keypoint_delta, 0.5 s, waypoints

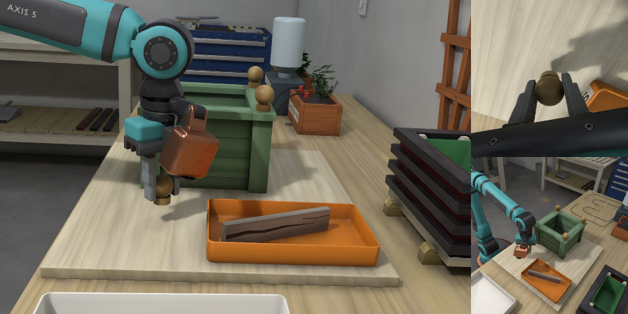R -99 322 747, 0 100 0, 77 0 64, 33. Camera 396, 2 33 94, 100 -6 0

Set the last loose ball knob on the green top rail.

R494345516527501492476500505
